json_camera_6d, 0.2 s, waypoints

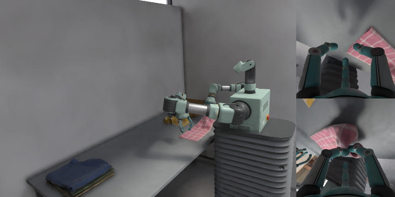R 523 133 1869, -24 96 -17, 97 21 -15, 33, tips 0 2 137, 11 9 146, -50 29 147. L 268 227 1575, 17 97 15, -39 -8 92, 46, tips 0 31 147, 27 -16 147, -27 -16 147. Base. Camera 1492, -8 -97 -24
{"right": {"position": [0.523, 0.133, 1.869], "rotation": [0.110, 0.199, 0.974, 0.965, 0.212, -0.153], "gripper": 0.033, "thumb": [0.000, 0.002, 0.137], "index": [0.011, 0.009, 0.146], "middle": [-0.050, 0.029, 0.147]}, "left": {"position": [0.268, 0.227, 1.575], "rotation": [-0.906, 0.216, -0.364, -0.387, -0.078, 0.919], "gripper": 0.046, "thumb": [0.000, 0.031, 0.147], "index": [0.027, -0.016, 0.147], "middle": [-0.027, -0.016, 0.147]}, "base": [0.000, 0.000, 0.000]}

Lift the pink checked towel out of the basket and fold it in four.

{"right": {"position": [0.523, 0.133, 1.869], "rotation": [0.111, 0.199, 0.974, 0.965, 0.212, -0.153], "gripper": 0.018, "thumb": [0.000, 0.007, 0.133], "index": [-0.002, -0.001, 0.139], "middle": [-0.050, 0.029, 0.147]}, "left": {"position": [0.301, 0.233, 1.618], "rotation": [-0.946, 0.189, -0.263, -0.281, -0.075, 0.957], "gripper": 0.046, "thumb": [0.000, 0.031, 0.147], "index": [0.027, -0.015, 0.147], "middle": [-0.027, -0.016, 0.147]}, "base": [0.000, 0.000, 0.000]}
